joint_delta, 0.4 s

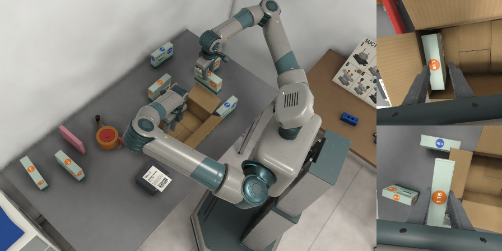R joints 110 46 -96 121 -75 100 -96, 495 -253 289, -3 -16 -99, 16 97 -17, 35. L joints 108 13 -116 110 98 -73 81, 521 45 148, 3 16 -99, -16 -97 -16, 41. Torso joints 715. Base. Camera 125 760 1574, 20 -48 -86, -85 -51 8

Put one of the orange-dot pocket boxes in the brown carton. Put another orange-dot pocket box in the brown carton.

R500499500499500500501490 L549622537533551479406500 T501 B500500500
